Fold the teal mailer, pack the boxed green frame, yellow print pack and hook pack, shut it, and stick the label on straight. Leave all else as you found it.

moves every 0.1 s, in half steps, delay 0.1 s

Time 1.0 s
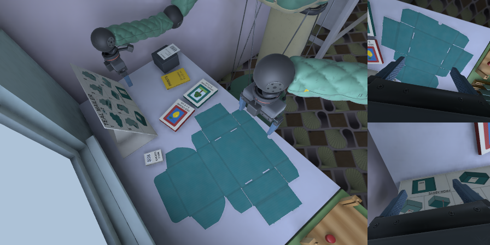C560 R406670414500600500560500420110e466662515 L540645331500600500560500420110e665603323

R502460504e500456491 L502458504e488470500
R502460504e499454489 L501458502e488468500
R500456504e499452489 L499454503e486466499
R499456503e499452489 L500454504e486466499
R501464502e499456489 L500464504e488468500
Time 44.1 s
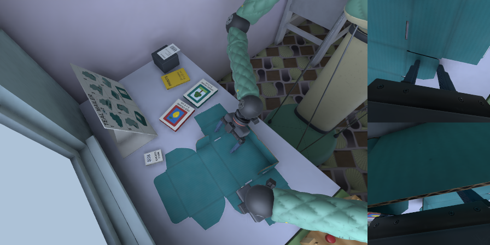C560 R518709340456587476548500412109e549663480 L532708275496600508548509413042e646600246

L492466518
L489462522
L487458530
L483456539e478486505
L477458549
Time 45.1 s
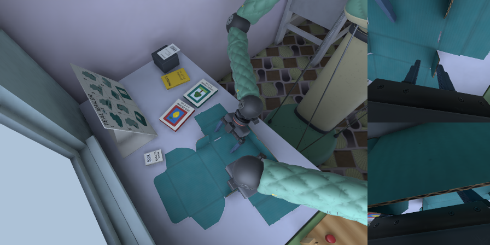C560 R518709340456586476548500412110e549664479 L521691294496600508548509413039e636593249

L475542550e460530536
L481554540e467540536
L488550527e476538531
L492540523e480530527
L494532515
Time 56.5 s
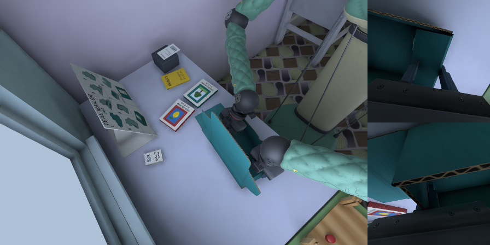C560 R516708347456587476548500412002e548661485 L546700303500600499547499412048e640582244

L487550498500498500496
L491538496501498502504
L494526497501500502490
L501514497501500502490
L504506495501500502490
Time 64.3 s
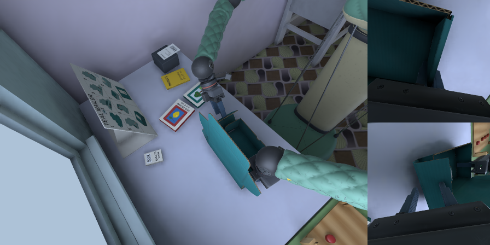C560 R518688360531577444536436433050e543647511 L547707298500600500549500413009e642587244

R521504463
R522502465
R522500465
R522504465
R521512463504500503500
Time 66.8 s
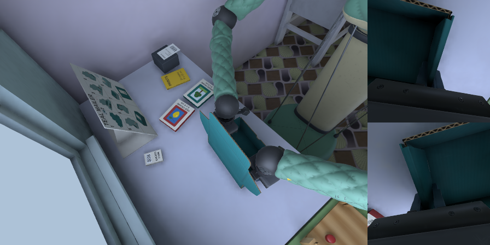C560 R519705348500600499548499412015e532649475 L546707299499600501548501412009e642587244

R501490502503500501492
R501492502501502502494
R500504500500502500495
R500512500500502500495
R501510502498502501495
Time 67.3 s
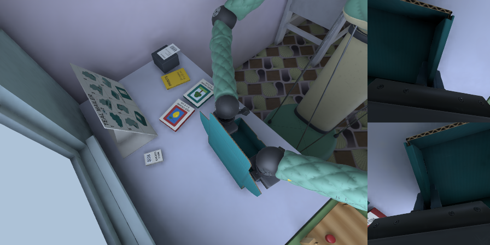C560 R519706349500600500548501412009e532649474 L547707298500600500548500412009e642587244

hold
hold
R503504501500502500500
hold
R503498501500500500500
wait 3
R503496501
hold
hold
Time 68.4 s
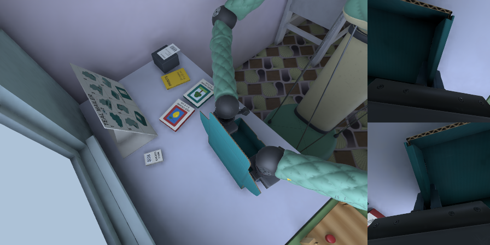C560 R519706349500600500548500412009e532649475 L547707298500600500548500412009e642587244

hold
R502498499500500500510 L504498503500502500510
R502498499500500500505 L504498503500502500506
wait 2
L502498499500500500497
hold
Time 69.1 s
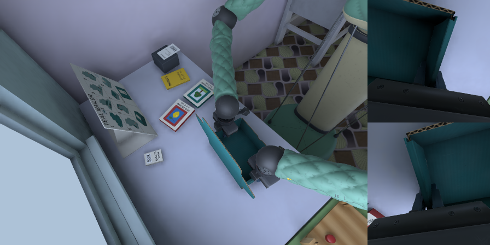C560 R519706349500600500548500412014e532649474 L547707299500600500547500412012e642587244

L502496499
R501498502495502507500 L502496499496500509500
R501500502490502519500 L504494498490500519500
R502498504486500528500 L506492499485500527500
R502496504483500532500 L505492497483500532503
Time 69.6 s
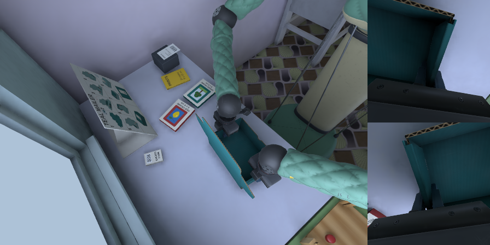C560 R519706349491599495548500412014e533650479 L547707298491599495548500412012e645587243

R502496504483500535500 L505496497483500535500
R500496504483500535500 L503496496482500533500e523524496
R500500504483500532500 L504498498481500531500
R499502503486500528500 L504500498484500529500
R499508503491500521500 L504510498490500519500e514532504
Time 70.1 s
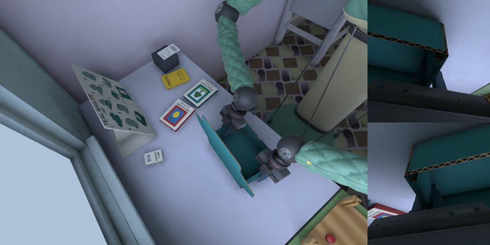C560 R519706349462590479548500412014e538652487 L547706298462590479547500412016e654594241

R499518503 L504518498495500507500e497518506
R499528503 L502528499e490520510
R499538503 L504538498e492526511
R499540503 L504538498497500504500e495530512
L503536496
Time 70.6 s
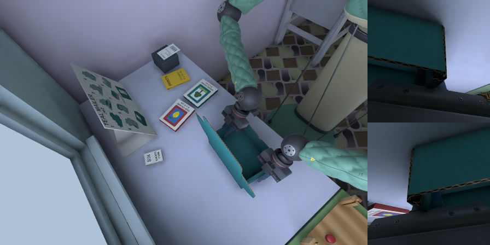C560 R519707349458588476548499412014e538652487 L547708298458588478547501412015e653595241

R498520501 L501520497
R498496496e497502499 L499494498
R498486496 L498484501
R498488496 L498486501
hold
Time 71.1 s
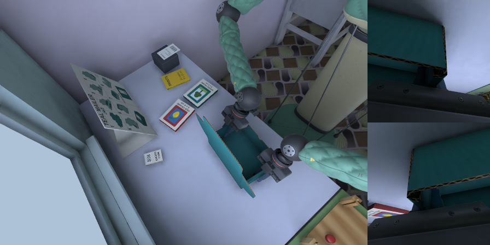C560 R519706349458588477548500412014e537652487 L546706298457588478547501412015e654594241

R504494503
hold
hold
hold
R500500500 L504500500
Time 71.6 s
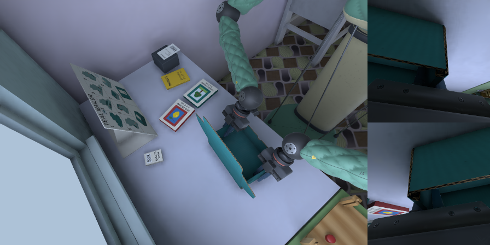C560 R519706349456587477548500412014e538652488 L547706298456586477547500412015e654595241

hold
hold
R501500502 L502500499
R499510507 L501510497
R499524510 L502522495
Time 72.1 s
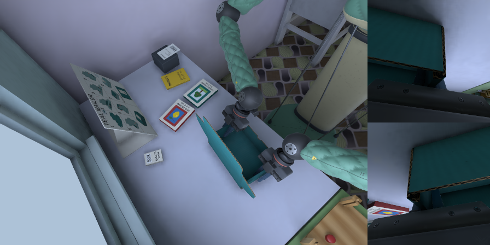C560 R519706349456587476547500412014e538652488 L547707298456587477547500412015e655595241

R498540508 L502536495e488518511
R498552508 L503548494
R496550509499500503500 L501548493
R495542507 L501542493
R495516503 L497514495
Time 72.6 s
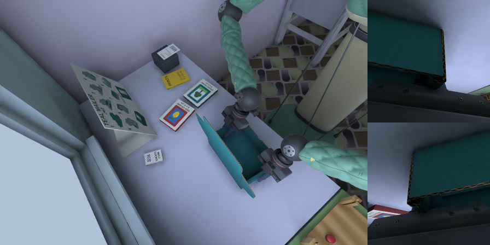C560 R519708349460589478547500412014e538652486 L548708299459589479547501412015e652594242

R496488497 L494488497e508508498
R496484497 L492482498e504502498
Le501504502
R505492504
hold
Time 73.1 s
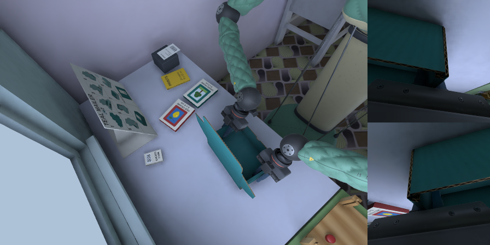C560 R518706349457587477547500412014e538652488 L546706298457587477547500412015e654594241

hold
hold
R500498500498500501494
hold
hold
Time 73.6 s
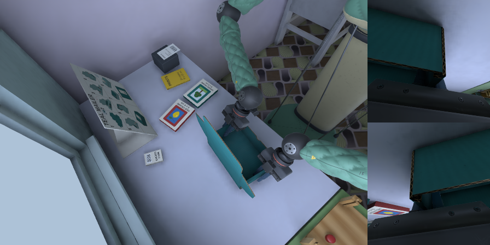C560 R519706349456587476547500412014e538652488 L546706298456587477547500412015e654594241

hold
hold
R503502501
R501510502 L503498501
R501518502
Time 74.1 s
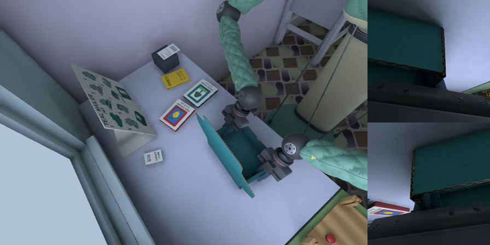C560 R519706349456586476547500412009e539652488 L547706298456586476547500412015e654594241

R501530502e501504490
R501538502
R501542502
R501544502
R498544501
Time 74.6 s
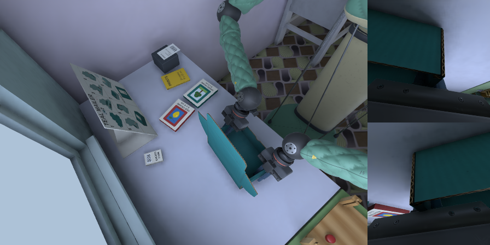C560 R519707349458588477548500412010e538652487 L547706298455586476547500412015e654594241

hold
R497540499498500508500
hold
hold
R497526499496500509515 L501496502500500500511
R497512499 L501494502500500500515
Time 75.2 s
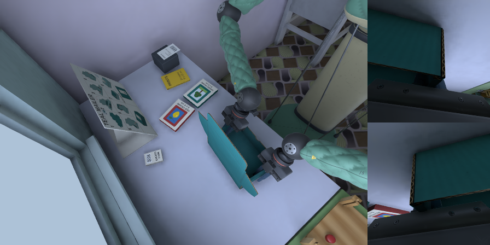C560 R519708349459589478548500412009e538652487 L547706298456586477547500412015e654594241

R497500499 L500486500
R497486499494500510519 L503472501
R497478499495500507500 L504446503
R500466500 L504424503e500458488
R503440501e483484494 L504418503499506498500e498446488
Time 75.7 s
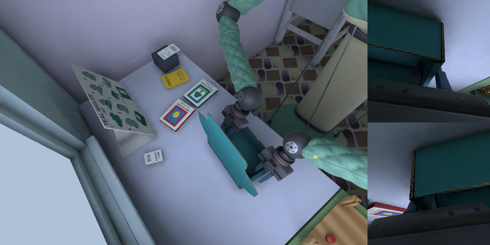C560 R519705349457587477548500412029e538652488 L546698298456586477547500412030e655588238

R503418505e476476493 L502428504498516496500e498446488
R498410517e475472505 L498454505497536495500e495446491
R494422535500500500540e479468523 L496484509498552492500e488450495
R480452571503496496540e482456562 L495494507498558492500e481446499
R471490601504490495540e490444594 L496496509497560490500
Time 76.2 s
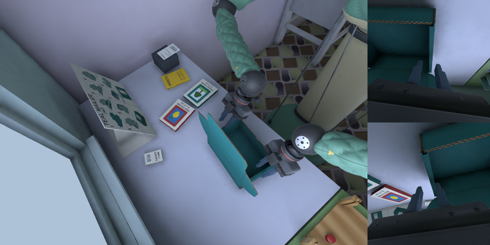C560 R517684355456587476548500412029e532642497 L546685299454588489518497402030e655573236

R466514617505486493540e496434609 L497494511497560490500
R465520620505486493540e500428607 L498492508497558490500e471452509
R464524618507486492540e502424599 L501496506497558490500e474466510
R464524618507486492500e504420594 L501496506499560489500
R464520613507486492500 L502494504499558489500
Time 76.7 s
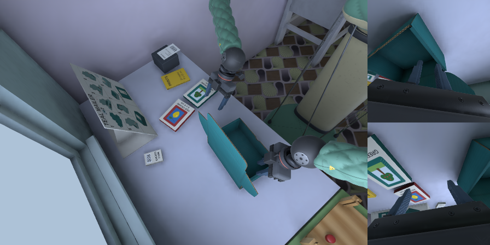C560 R507689387466591476559501419107e532621528 L545684302463592510462495408030e648557237

R464522613507486492500 L502494504498558492500
R471516592505488493500 L503496505498556492500e480506509
R480512571503492494500e506452536 L503496505497556490470e505554497
R492506539 L507498501498550492500
R501502511502498499500 L508498502499540494500
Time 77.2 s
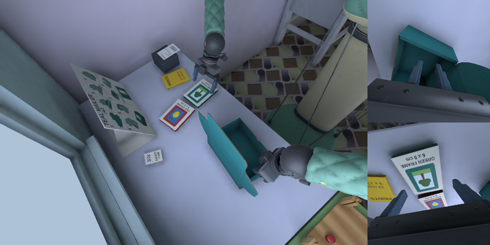C560 R499695412475594477567500426109e534604543 L544684303481595524420499440016e645557239

L501492502499524498500
L504500503
R503498501
hold
R503496501
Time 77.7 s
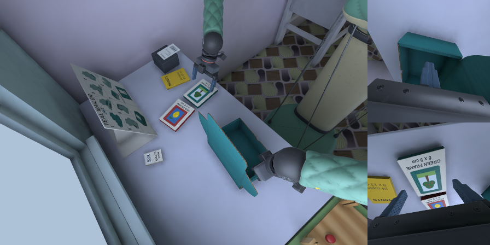C560 R498695412475594477568500426109e534603543 L544683303486595526412500453000e644558239

hold
hold
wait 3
R504496498
hold
hold
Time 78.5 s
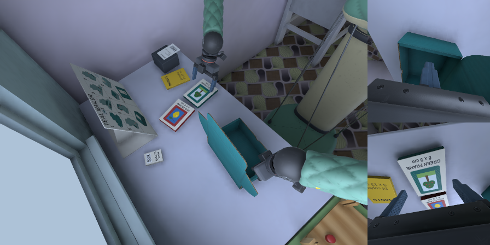C560 R499695412475594477568500426109e534603543 L544683303486595526412500452000e644558239

R503498501
hold
R503498501500500500470
R502502499
R502506499
R504506500500500500517
R504504500
hold
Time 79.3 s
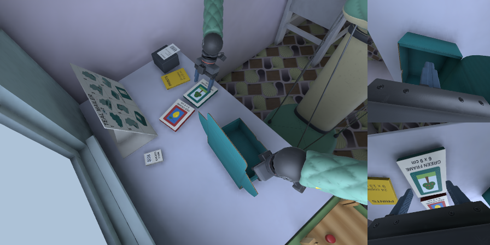C560 R499696412475594477568500426105e535604543 L544683303486595526412500452000e644558239

hold
hold
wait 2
R492504498496500497500
R481514494493502495500
R479524495492502493500
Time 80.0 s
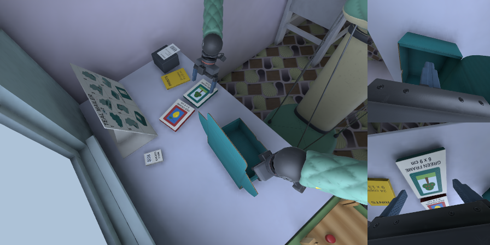C560 R497698412477594475567497426110e535605542 L544683303486595526412500452000e644558239

R484530495492502493500
R492528498
R501520497
R509508495
R511500494
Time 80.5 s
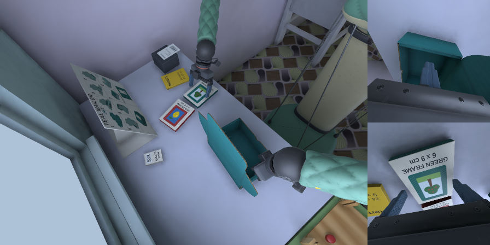C560 R494705411480594471566491426110e535608541 L544683303486595526412500452000e644558239

R508498493501500502500
R508498493504500503500
R508500493506500506500
R510500492507500508500
R510502492506500506500
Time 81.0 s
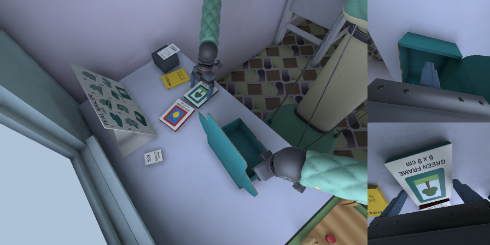C560 R495706409477594474567496425110e535611539 L544683303486595526412500452000e644558239

R508506493505500504500
R505512497
R504518500504500503500
R503520501
R502514499
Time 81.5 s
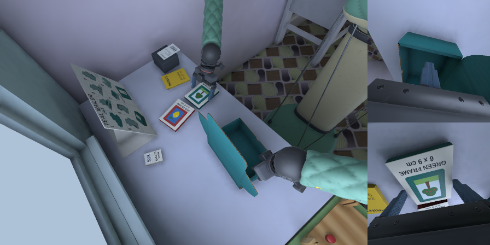C560 R497708408475594476567499426110e535614537 L545683303486595526412500452000e644558239

R502500499
hold
hold
R504496500500500500497
hold
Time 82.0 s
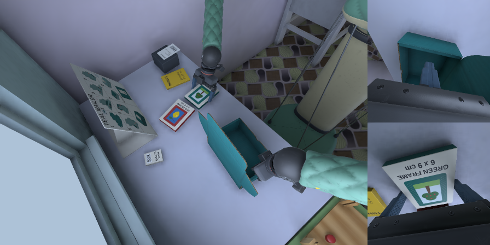C560 R497709408474594477567500426110e535614537 L544683303486595526412500452000e644558239

R502498499500500500497
R502498499500500500497
R503496501
R503490501500500500497
R503482501
R504470503
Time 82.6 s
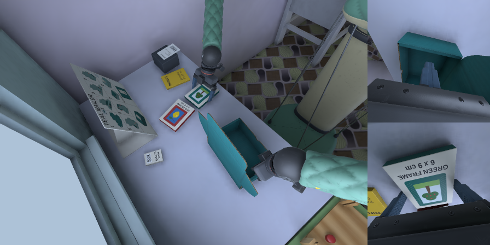C560 R497707408475594477567500426108e535613538 L544683303486595526412500452000e644558239

R507464505
R511462508
R511468508
R507480505
hold
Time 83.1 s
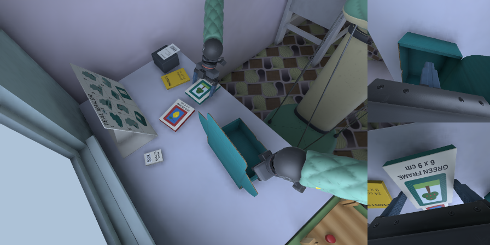C560 R498700410475594477567500426108e535608540 L545683303486595526412500452000e644558239

hold
hold
R516482475500488500496
R530464447500474500508
R542450422501460502500e471520452
R551444401500450500500
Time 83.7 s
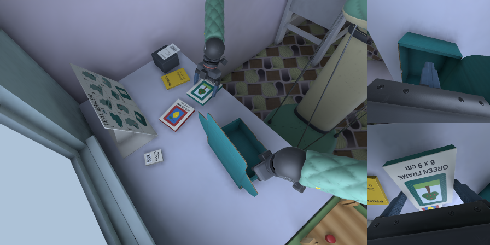C560 R502695402478594474576500435108e532610535 L544683303486595526412500452000e644558239

R552450391500448500500
R551460385500448500500
R549472382500446500500
R549480382500446500500
R550484379500448500500e465538382
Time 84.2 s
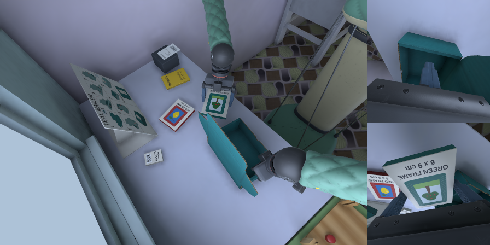C560 R516685371494594467598500481108e523621512 L544683303486595526412500453000e644558239

R550486379498448501500
R549492382498448501500
R550496383500448500500
R547502390500452500500
R543514399500456500500 L502498504
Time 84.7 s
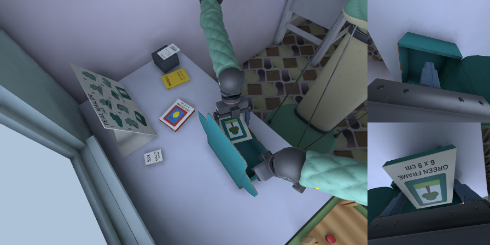C560 R529684338511594467595500531108e517629479 L544683303486595526412500452000e644558239

R525540429500472500500 L496510514
R507560459498490501500 L489524526
R501572481 L482538537
R497568495 L479548541
R500558500500500500500 L485554535
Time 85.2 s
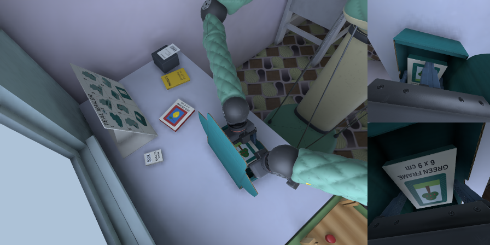C560 R533700323516594470588500547108e520636466 L541692310486595526412500453000e637564243

R501544502e507512484 L490554524e464550526
R501526502 L496546514e471544523
R501510502 L499534507e482538517
R503502501 L502524504
R503500501500500500510 L503516501
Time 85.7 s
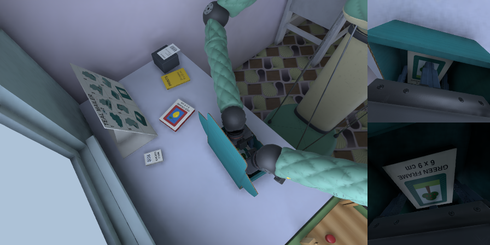C560 R533708323516594470588500547108e522637465 L539703314486595526412500453000e631572247

L503508501
L503502501
hold
hold
L503502501500502500500
hold
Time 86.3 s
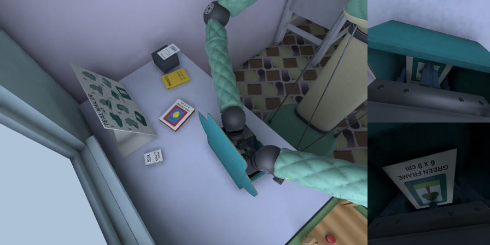C560 R533708323516594470588500547110e522638465 L539705313486595526412500453000e631573247

hold
R503484501
R503468501
R499440507
R493416520 L501500502
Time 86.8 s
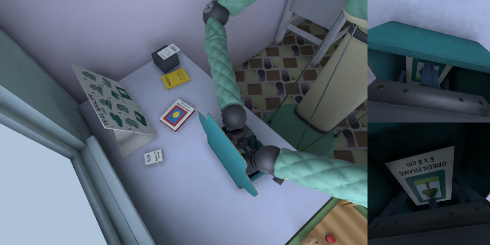C560 R533701324516594470588500547110e520635466 L539705313486595527412500453000e631573247

R487416546 L501492502
R480426572500502500500 L503476501
R466448592496516502500 L506444494e509476491
R453470606492530502500 L510418485498500501540e518456483
R446490610490540503500 L516404475e531454478
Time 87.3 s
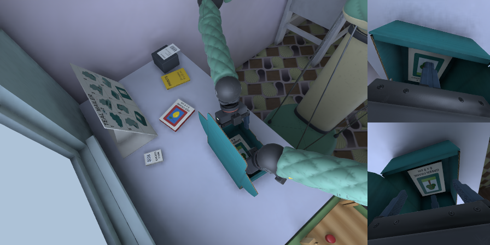C560 R523685347509593464594503533110e517626489 L540692311486596526412500453000e634566245

R437498614490548503500 L519398464e542450472
R435504611489552504500e529472614 L521400459e544452476
R434510612489554504500 L522400456e547456477
R432506608489552504500e536462599 L516396455e544454480
R433516615489552504500e537472592 L514406456499500498500e538460486
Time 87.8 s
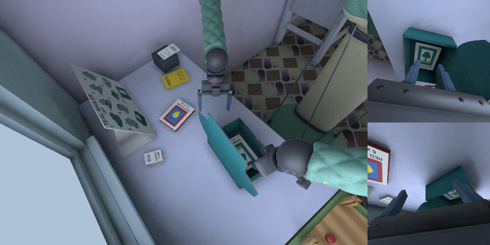C560 R505686375488589456599507488110e526614523 L544666301486596526412499453040e649548237

R436516613489550504500 L500416454495500496500e522466495
R431510616489552506500 L478412448493500495500e502458504
R436518615489552506500 L460432444487500493500e474466514
R431516616488552507500 L446444443485500494500e457472521
R435516614489552504500 L455474461491500496500
